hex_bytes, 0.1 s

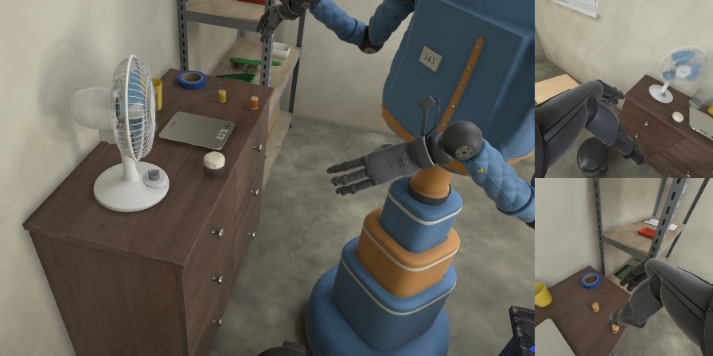R 28 606 1464, -49 87 -6, -10 1 99, 52, tips 17 12 124, 27 81 125, 6 81 125, -16 81 121. L 233 596 772, -36 67 65, 82 -10 57, 96, tips 17 13 122, 29 -106 124, 6 -107 125, -18 -107 121. Camera 1722, 5 64 77, 100 -7 0

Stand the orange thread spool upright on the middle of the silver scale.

7F78357F57E77E0805741800800800800800800800800800800800800800800800800800800000800800800800800800800800800800800800
